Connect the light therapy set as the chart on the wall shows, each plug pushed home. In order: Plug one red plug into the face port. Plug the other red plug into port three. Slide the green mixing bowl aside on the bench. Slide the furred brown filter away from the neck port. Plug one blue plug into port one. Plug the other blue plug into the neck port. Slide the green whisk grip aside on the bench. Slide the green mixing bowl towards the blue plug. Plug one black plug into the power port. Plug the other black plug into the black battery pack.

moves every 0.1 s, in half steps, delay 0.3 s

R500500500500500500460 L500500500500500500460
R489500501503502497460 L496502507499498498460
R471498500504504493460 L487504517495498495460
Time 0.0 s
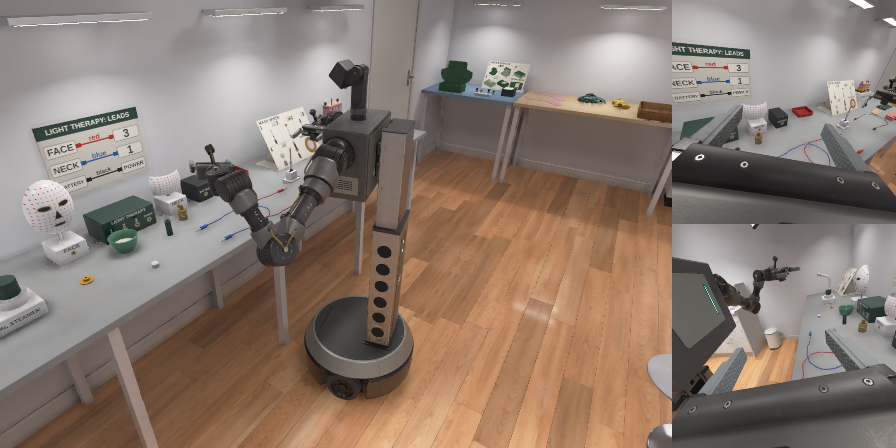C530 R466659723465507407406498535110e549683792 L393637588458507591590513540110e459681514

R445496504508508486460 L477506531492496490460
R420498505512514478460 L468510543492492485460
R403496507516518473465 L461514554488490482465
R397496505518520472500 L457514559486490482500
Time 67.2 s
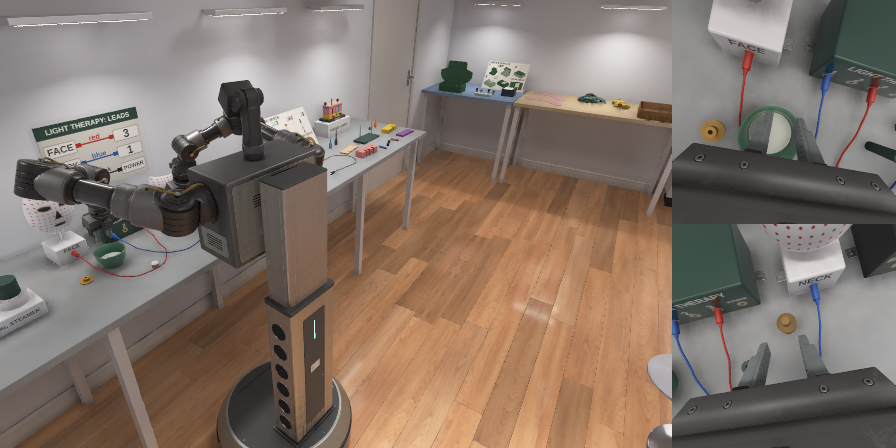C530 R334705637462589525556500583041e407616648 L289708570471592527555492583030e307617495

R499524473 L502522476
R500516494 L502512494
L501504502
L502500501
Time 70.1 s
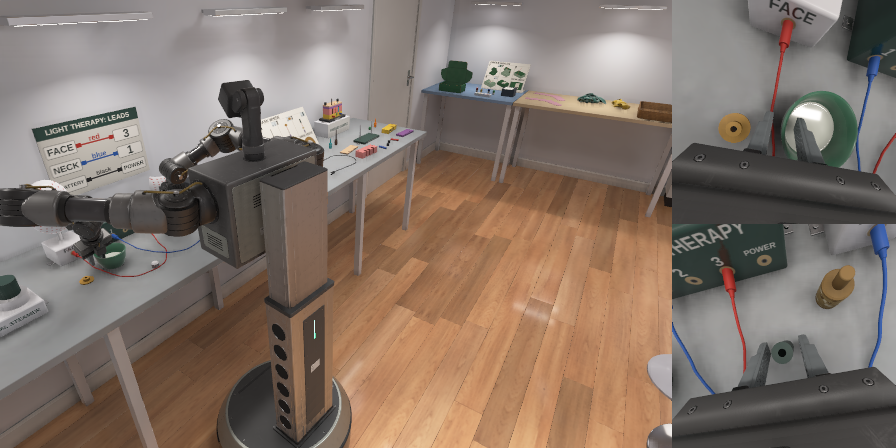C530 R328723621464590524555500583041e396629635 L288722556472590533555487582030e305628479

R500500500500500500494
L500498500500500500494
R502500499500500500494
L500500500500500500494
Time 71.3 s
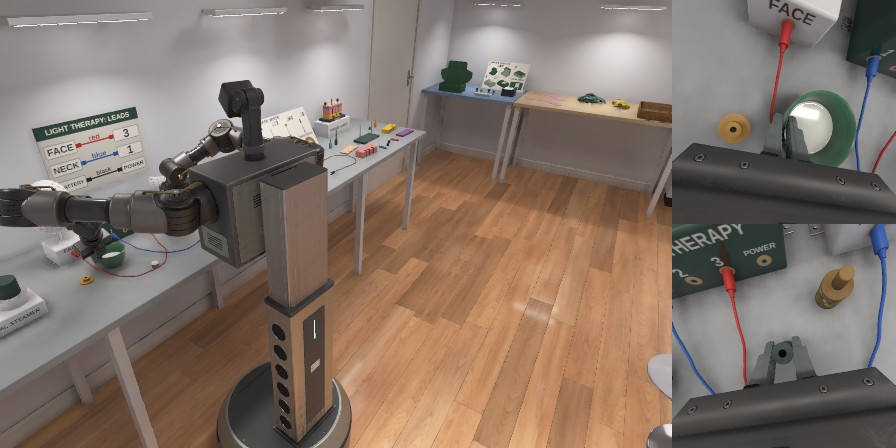C530 R328723621464590524555500583023e396629635 L288722556472590534555486582007e305628479

R497494487 L498494522499500502500
R496496482 L495496534
R494498478 L493498542
R493500473 L492496545
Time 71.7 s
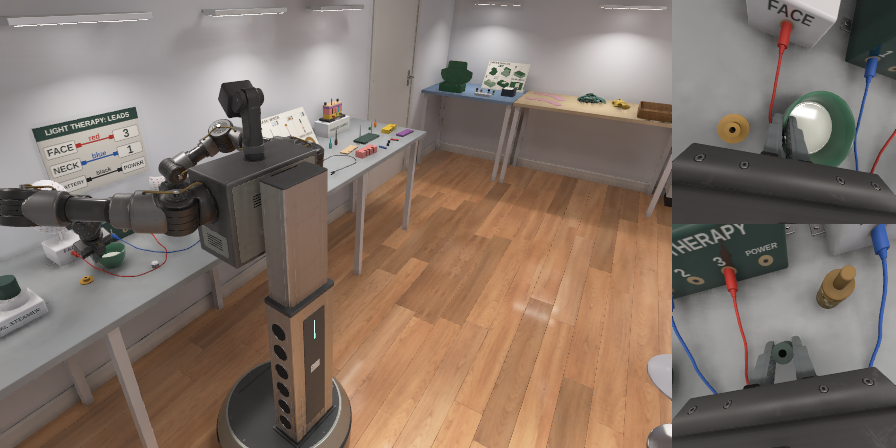C530 R328722620464590524555500583023e396629635 L288722557472590534555486582007e305628479

R495500474 L494496546
R494500476 L494498546
R495502480 L494498538
R498504485 L497502526
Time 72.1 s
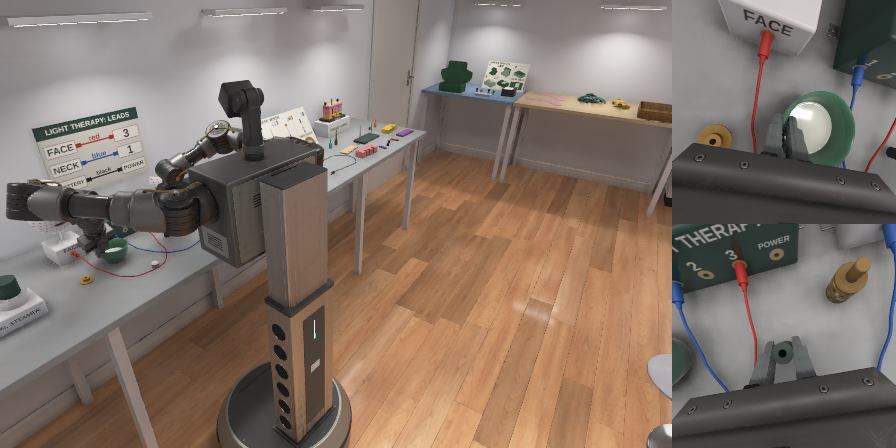C530 R326722615464590524555500583023e394629631 L286721565472590533555487582006e305628487

R498504491 L498502514
R499502496 L500502506
L499502502
hold
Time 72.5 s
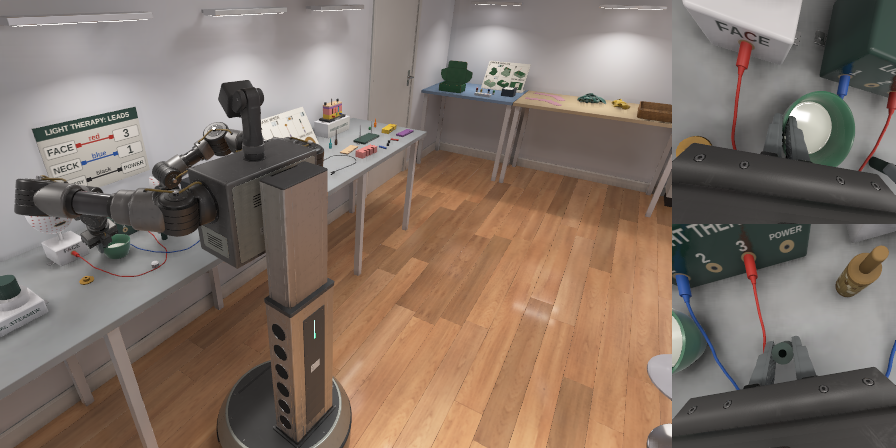C530 R326722612464590524555500583023e393630628 L285721572472590534555487582006e305628495

hold
R501500502500500500519 L499502502499498502535
hold
R500500500
L500502500
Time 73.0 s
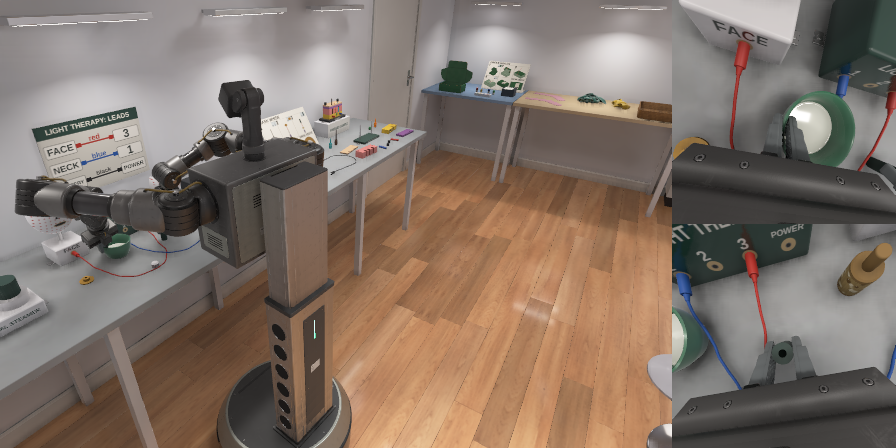C530 R325723611464590524555500583023e392630628 L285722573472590534555486582006e305629495

hold
hold
R505490497 L503492497
R510474494 L506480493
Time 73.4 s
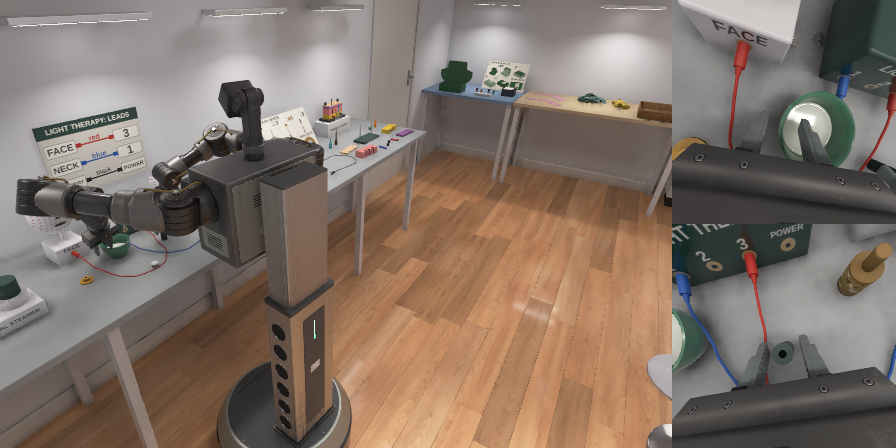C530 R325723611464590524555500583042e392630628 L285722573471590534555487583041e305629496

R520452489 L511464489
R530428481 L517450482
R537410479 L521436477
R540404482 L523430475
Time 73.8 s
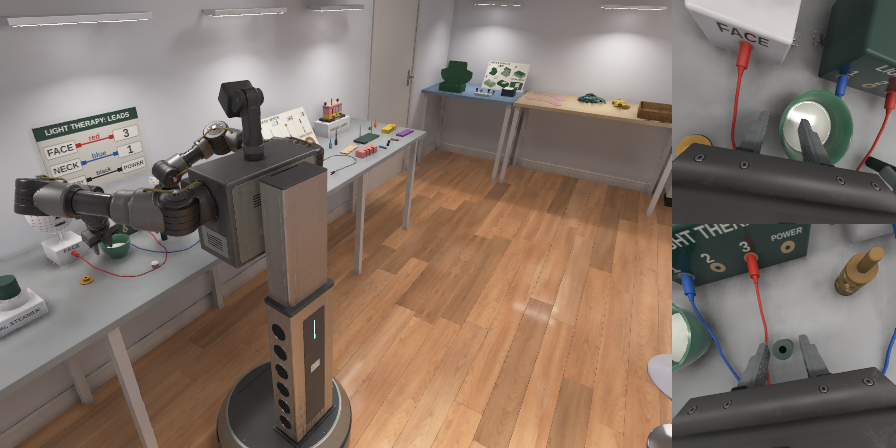C530 R327720611464590524556500583042e393629628 L286720572471590534555487583041e305628495

R541400493e525420515 L523424475e510446472
R542400507e535406516 L524422480
R543402524e545400518 L523418483498502499500
R546406535500502500500e553412527 L523418490498502501500
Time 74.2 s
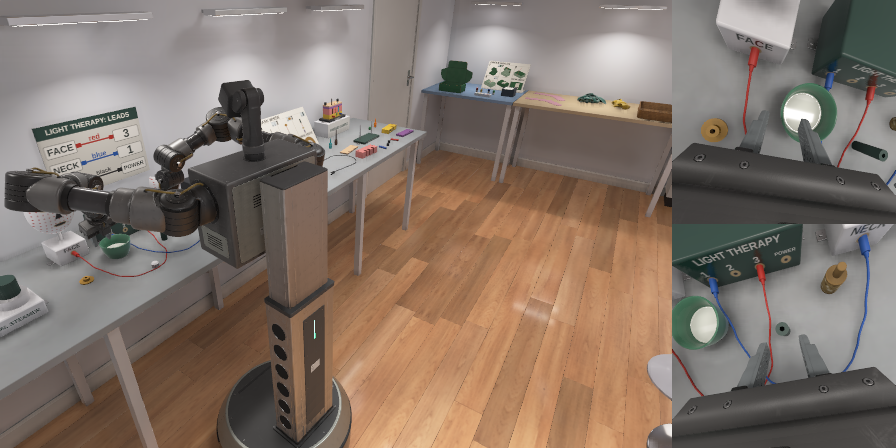C530 R334702607463590524555500583042e396617631 L290707567471589534555487583041e306621489

R545408541e558422532 L522416496497502503500
R542410545500504500500e564416526 L520418501495502505500
R542410551e570418523 L519416505495504505500
R548416552500504500500e573434530 L521418506496504505500
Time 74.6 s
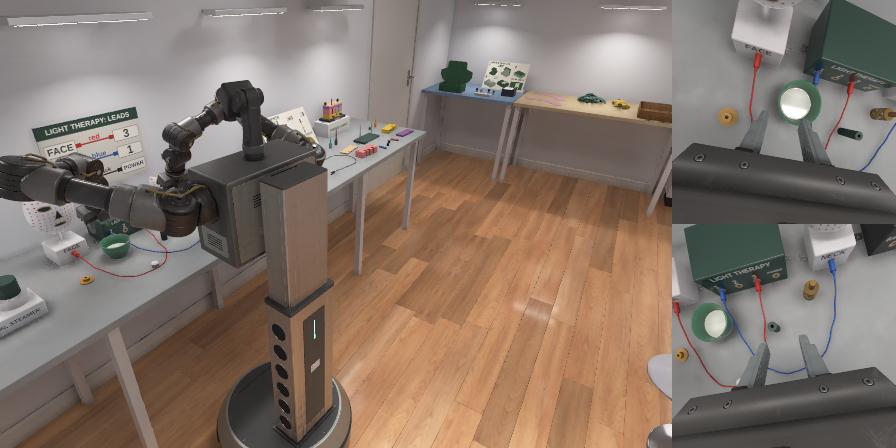C530 R343682612463589525556500583042e404598635 L295690564470589534556488582041e308610484

R553422556e576450541 L524418504496502505500
R558430561500504500500e582446535 L525418507496502505500
R560440568e589446530 L528420510495502503500
R564446569502502501500e590460535 L534422511495502503500
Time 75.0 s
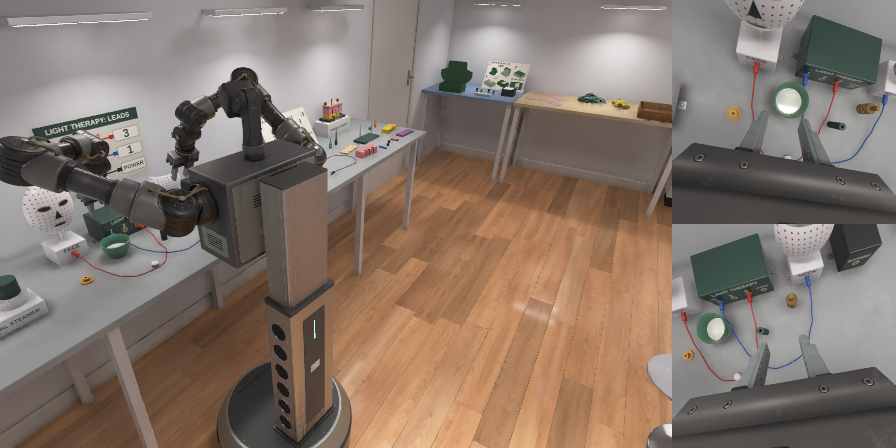C530 R350667620463589526558500582042e418583641 L298676565468589532558491581041e312598484

R566448570502502501500e590474541 L538426512496502505500e543430516
R566450572500504500500e590482541 L540428513496504505500e548430515
R566450572500504500500 L541432511496504505500e544438514
R564450569502504501500 L541438511497502503500e540450513
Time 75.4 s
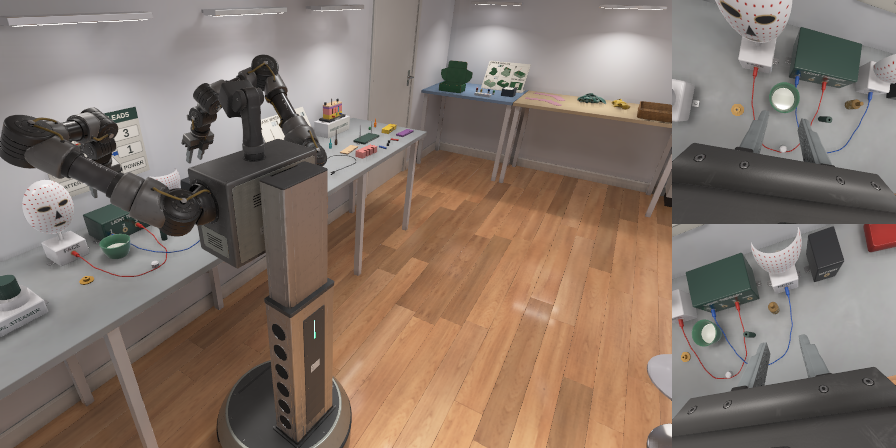C530 R364652635463589527559500581042e436573648 L305657566466589530559496580041e318587486

R555458558 L533450509497502503500e542450512
R540468544500502500500 L523460506e539458509
R522482525 L515474504e526472505
R509492513 L506488502e512490503
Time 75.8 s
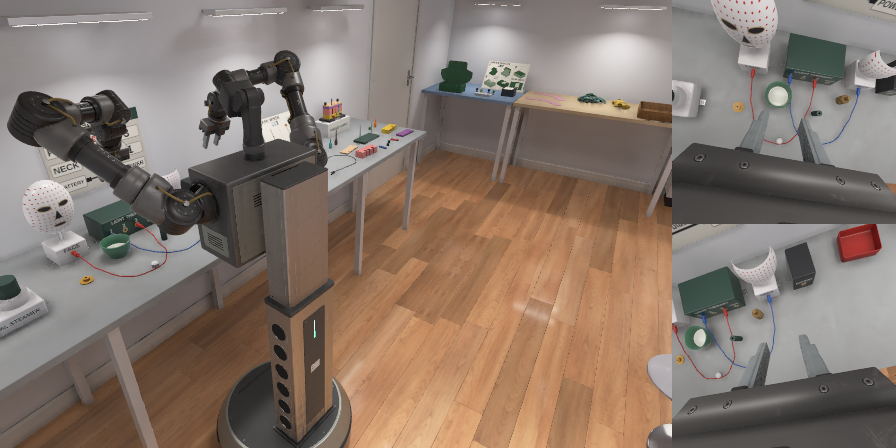C530 R378642649463588528561500579042e455570656 L313644569463588529561499579041e327574489

R499498502
L496500499500500500500
L500500500
L502500501
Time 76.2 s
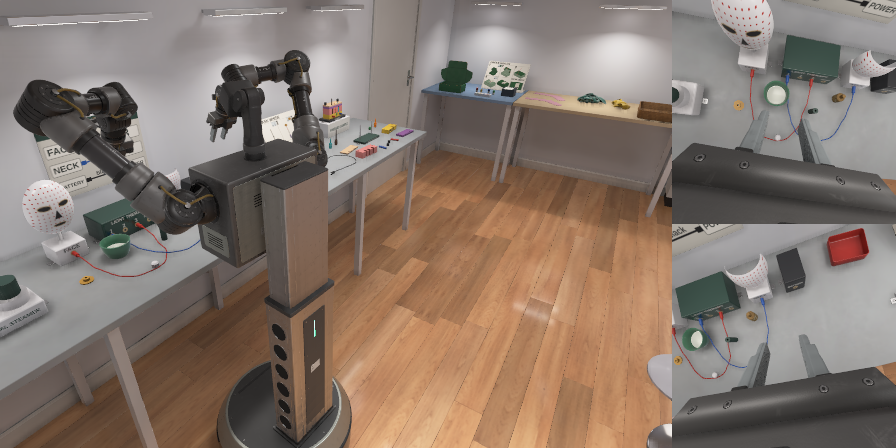C530 R382639654463588528561501579042e464570658 L316639570463588529561500579041e332568490

hold
B499500501
B497500505
B495500510
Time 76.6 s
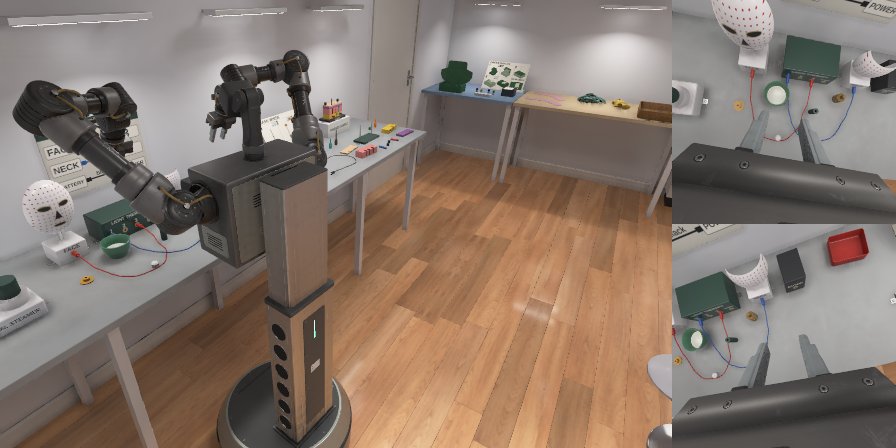C530 R382639654463588528561500579042e463570658 L316639570463588529561500579041e332568490

B492500516
B488500521
L501498496 B485500526
B482499531
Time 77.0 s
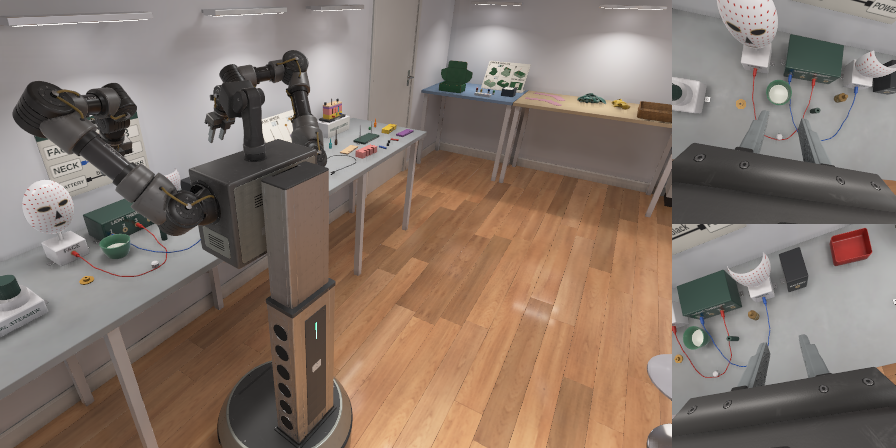C530 R381639653463589528560500580042e462570658 L316639567462588528560500580041e334568488

R501498498 B480499537
R499500498 B477499541
L501500496 B474499544
B472499550
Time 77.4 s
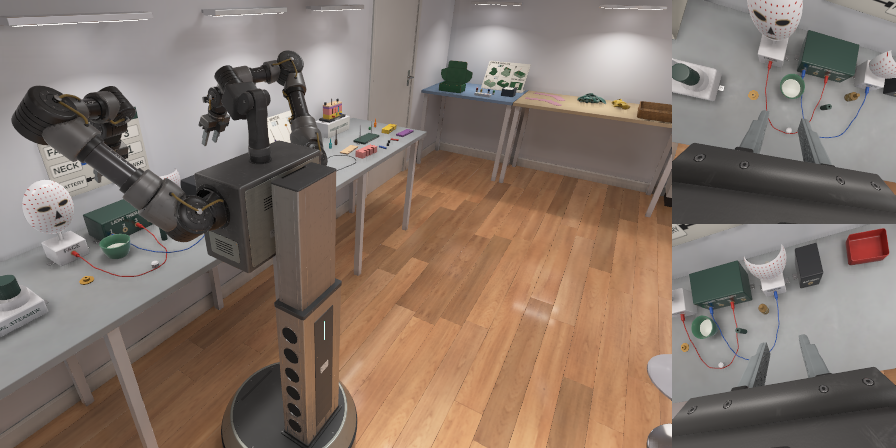C530 R376639641460589524553501585042e458570654 L319639550460588524553500585041e342568475

B469498555
L502498499 B467498559
B465498561
R501498498 B463498565
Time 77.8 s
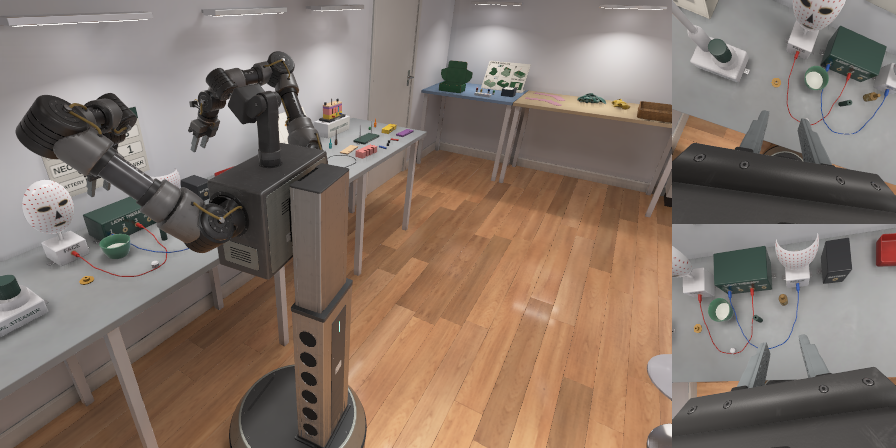C530 R370639623457589519541500591042e450570647 L327639525457588519541500591041e359568455

B461497569
B459497573
B457497574
B456497576
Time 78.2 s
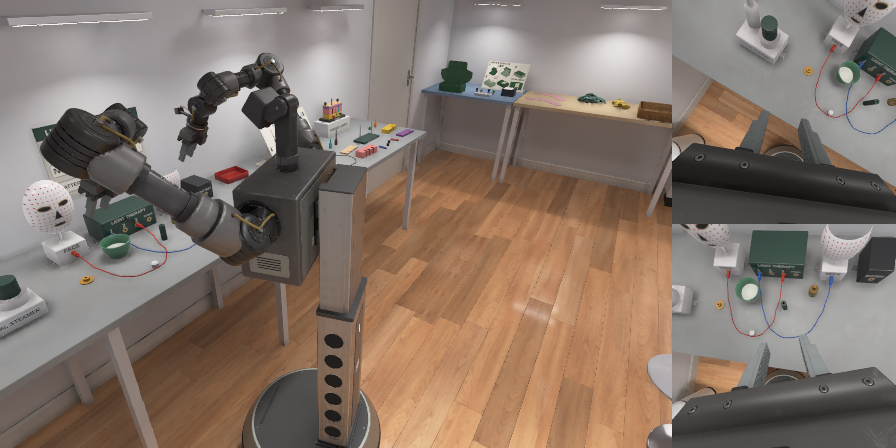C530 R367639597455589510523500597042e440570637 L343639492454588510523500597041e387568430

B455497579
B453496583
L502498501 B453496584
B452496584
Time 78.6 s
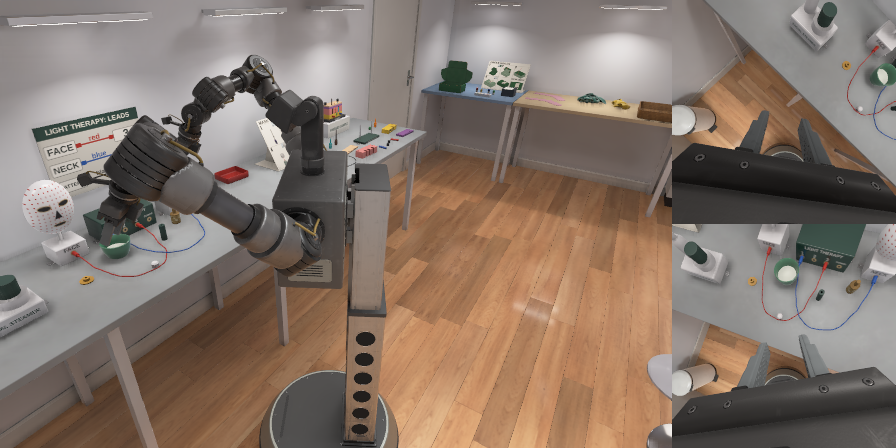C530 R370639565454589500500500600042e432570621 L370639458453588500500500600041e426568408

B451496586
B451496587
B451495587
B450495586
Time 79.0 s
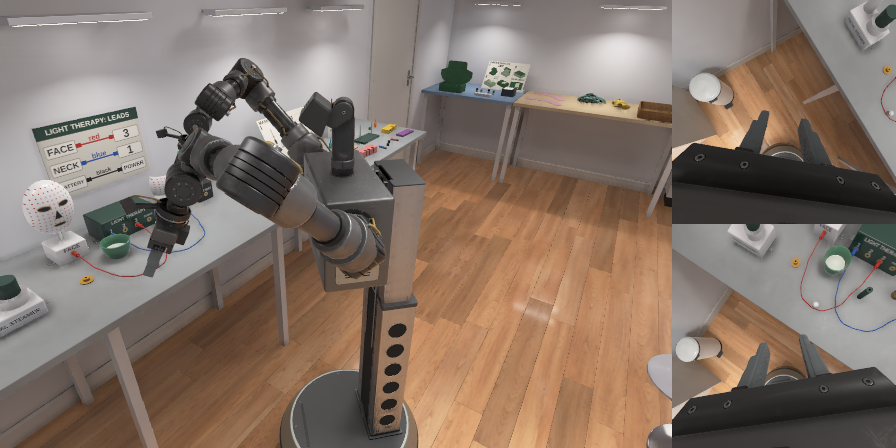C530 R381639533455589488475500597042e427570602 L408639429455588488475500597041e475568395

B450495586
B452496583
B453496583
B453496582
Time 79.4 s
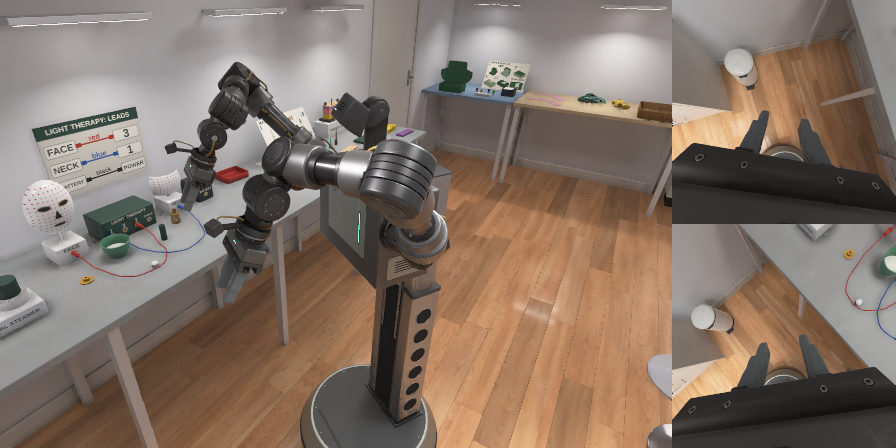C530 R401639502460589477450500587042e427570582 L455639409459588476450500587041e528568394

B452496583
B455496579
B456496579
B457496576
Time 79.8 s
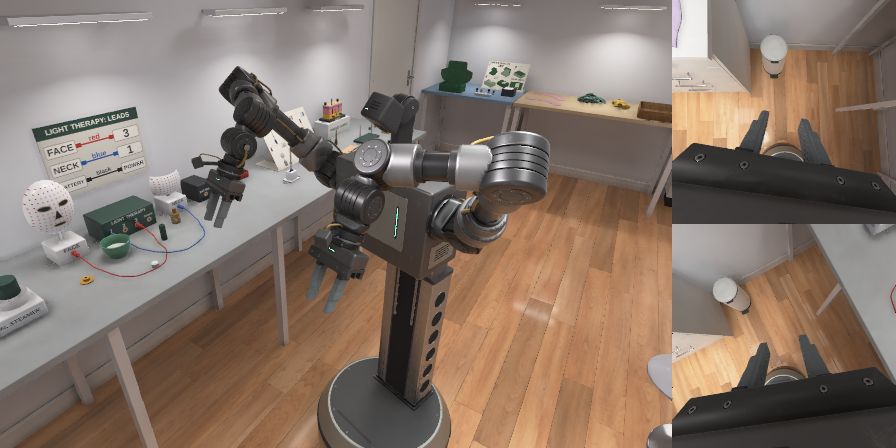C530 R427639480467589467430500571042e433570563 L502639403467588467430500571041e578568407

B458496572
B460496568
B463497564
L498500501 B464497560
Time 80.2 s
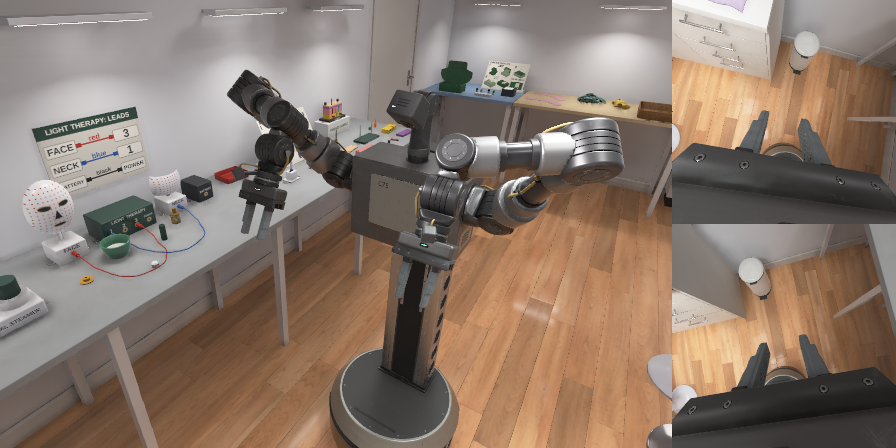C530 R456639465476589460415500553042e442570547 L547639408475588460415500553041e620568430

B467497555
B469497552
R498500501 L498500499 B472498545
B474498540
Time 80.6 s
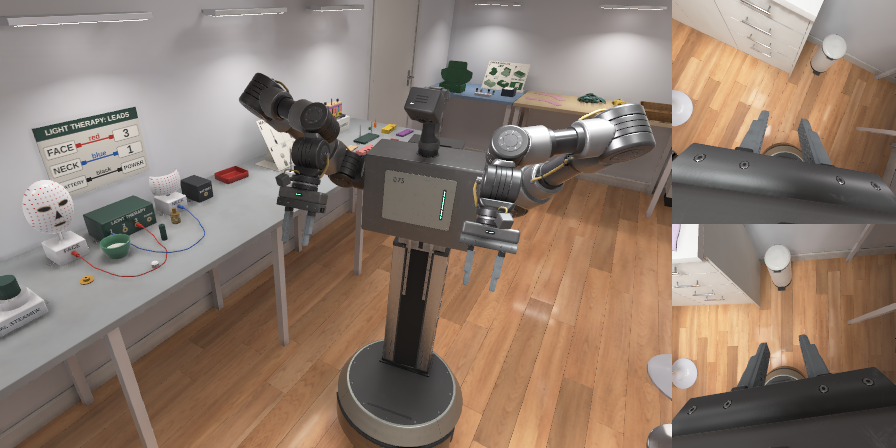C530 R483639458484589456406500535042e453570535 L583639421484588456406500535041e651568457

B477498536
B479499532
B481499528
L498500499 B485499523
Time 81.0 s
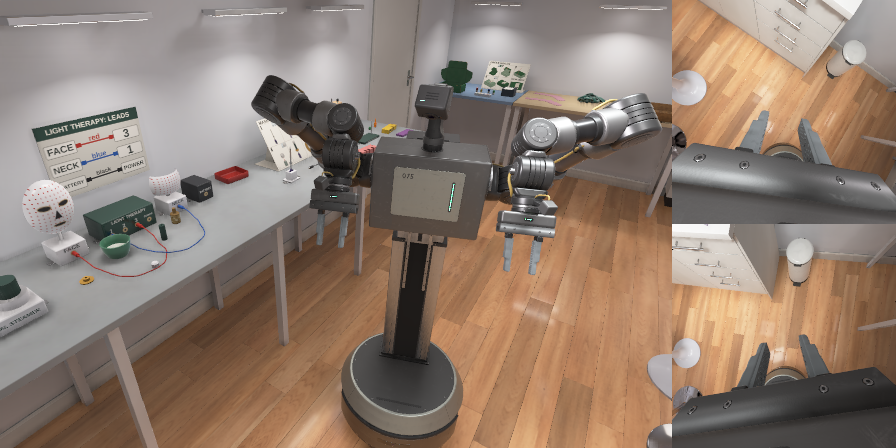C530 R503639456491588454402500520042e462570528 L608639435491588454402500520041e670568482

R498500501 B488499520
B491499515
L497502497 B494499510
B496499506
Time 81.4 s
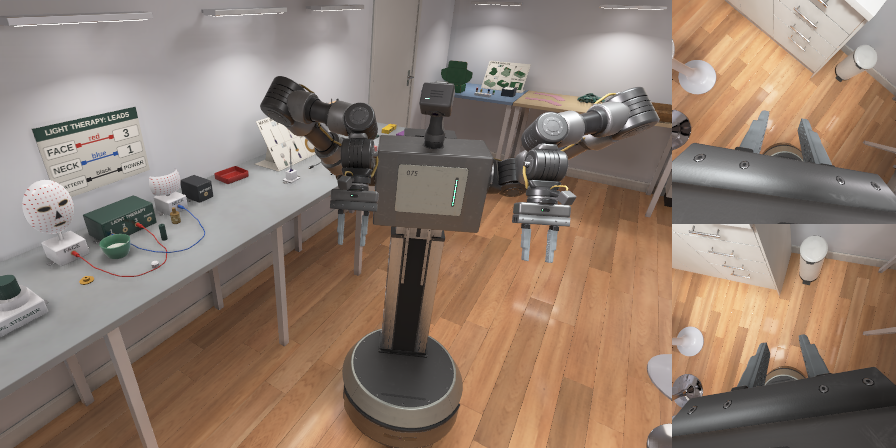C530 R515639457495588454401500512042e469570525 L622639445495588453401500511041e680568499

hold
B496499500
B491499497
B485499492
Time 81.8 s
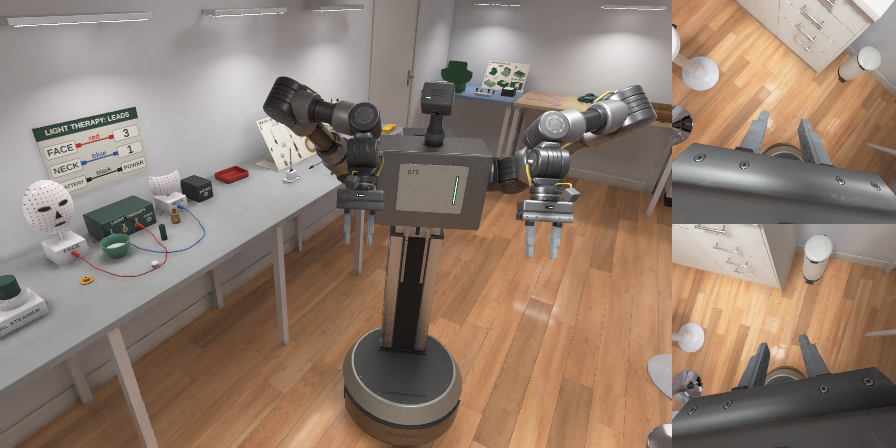C530 R518639458496588454400500509042e471570524 L625639448496588453400500509041e683568505

R500496506 B480500486
B475500480
B470500476
R498500501 L498498501 B465501472
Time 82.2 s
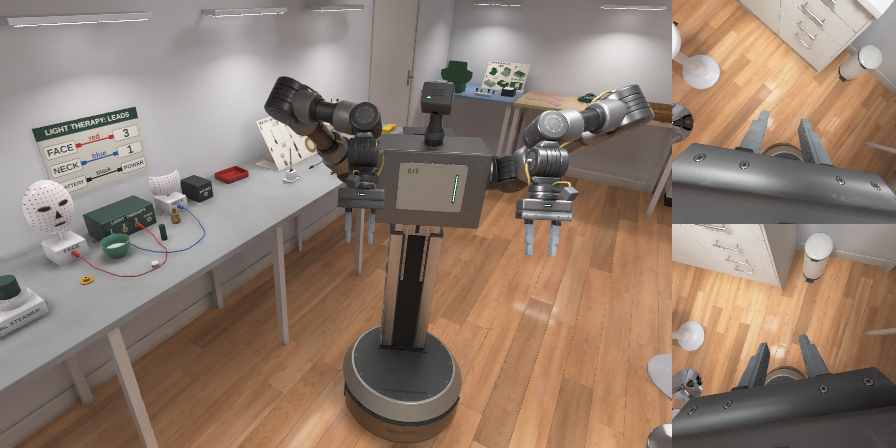C530 R519639462496589454400500509042e471570528 L625640452496588453400500509041e683568509

R499500504 B460501467
B455502466
B451503465
B447503464
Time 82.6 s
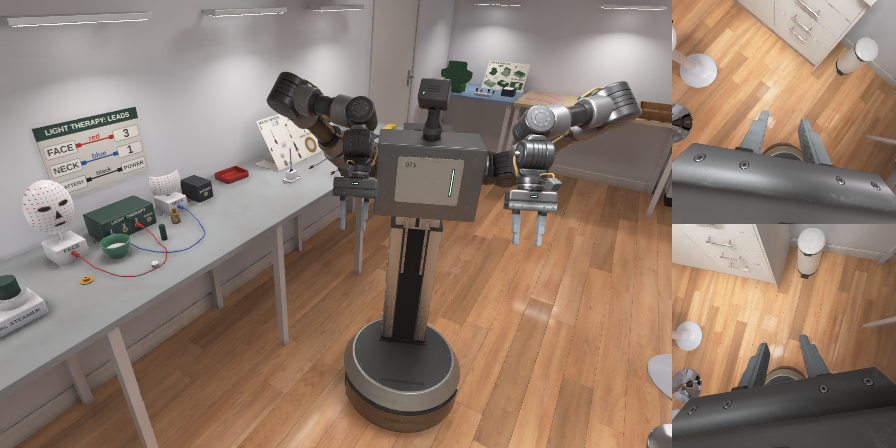C530 R514639479494589454401500514042e470570544 L621640464494588454401500513041e682568517

B443503465
B440504464
B437504463
B433504464
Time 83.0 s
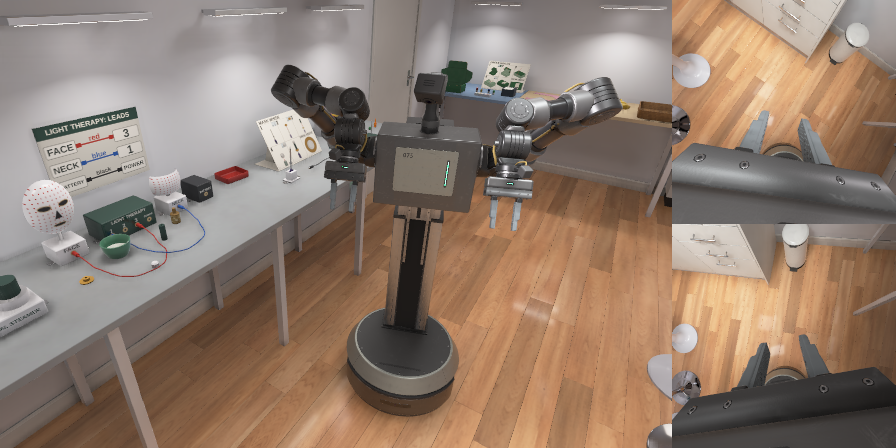C530 R508639507490589455402501522042e469570574 L612639483490588454402500522041e678568530

B431504465
B428504463
B427504464
B426504465
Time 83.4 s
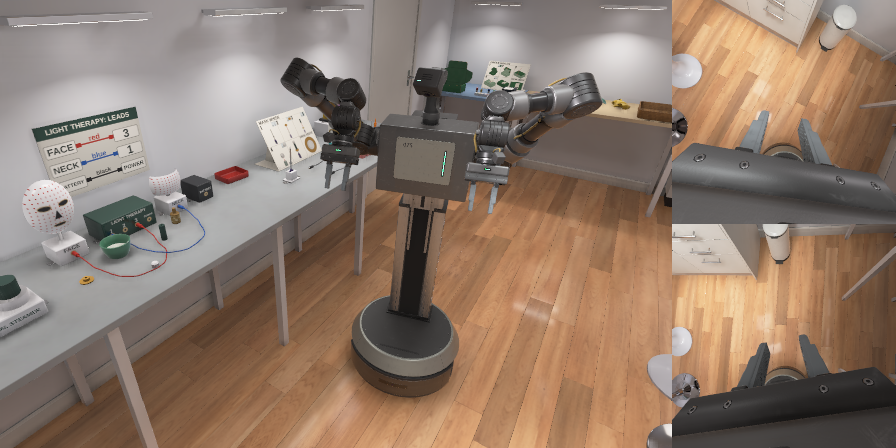C530 R503639542486589456405501532042e472570613 L604639507485588455405500532041e675568547

B425504465
B424504465
B424504465
B424504465
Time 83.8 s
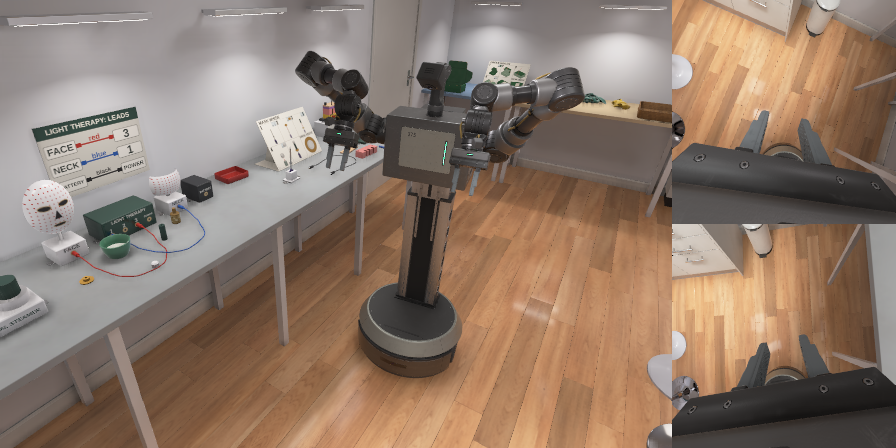C530 R503639583481589458410501543042e480570656 L600639537480588457410500543041e674568567

B425504465
B426504465
B426503466
B428503467
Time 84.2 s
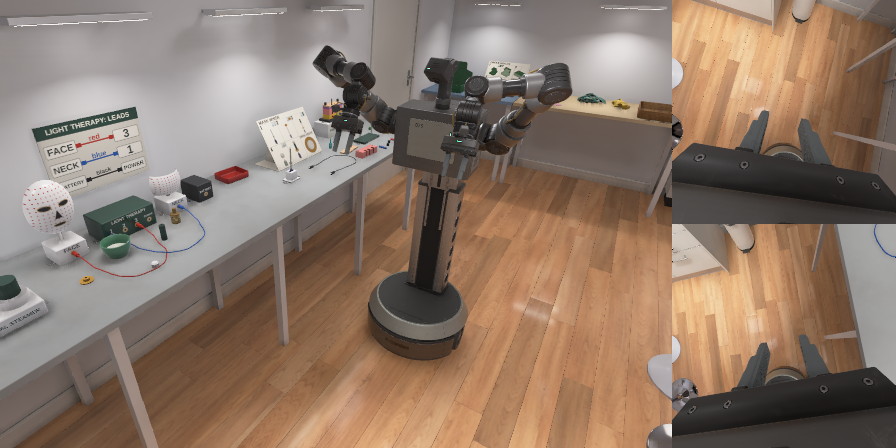C530 R508639620476588460414501552042e494570700 L599639564476588460414500552041e676568590

B430503467
L500500500 B432503468
B435502472
B438502473
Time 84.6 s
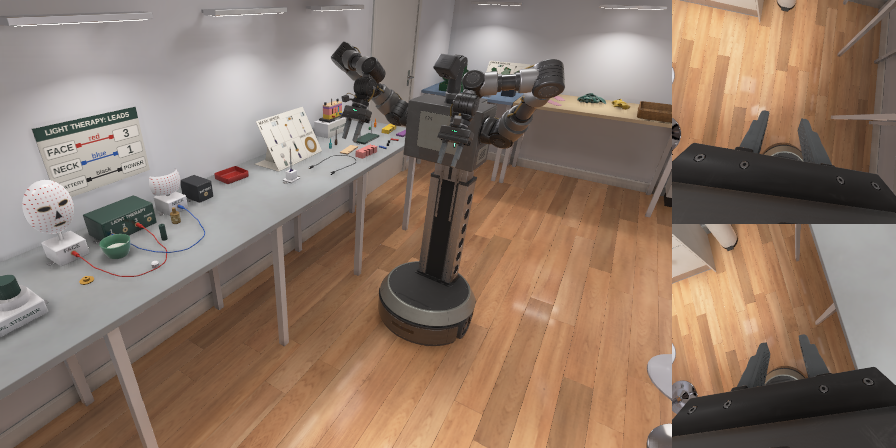C530 R518639664471588463422500562042e512570740 L602639597471588463422500562041e681568610

B442502473
B445502475
B448501478
L501500498 B452501481
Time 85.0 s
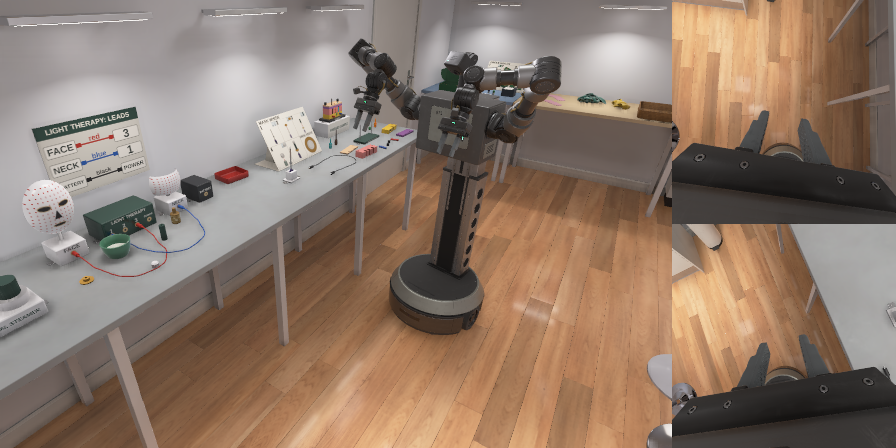C530 R530639698468588466428500570042e532570775 L607639623468588466428500569041e687568628

B457501482
R500502494 L501502496 B461500483
B467500486
B472500488
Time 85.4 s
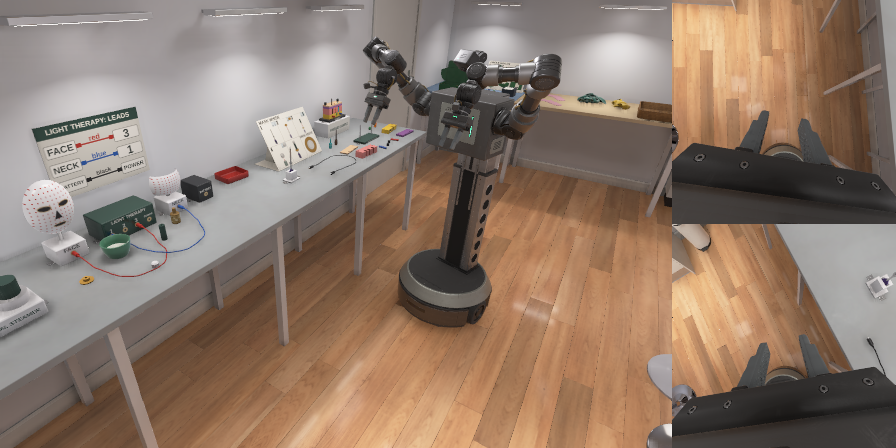C530 R542639723465588469434501575042e550570800 L613639642465588468434500575041e693568642

R497500497 B476500490
B481500493
B487500494
B492500495
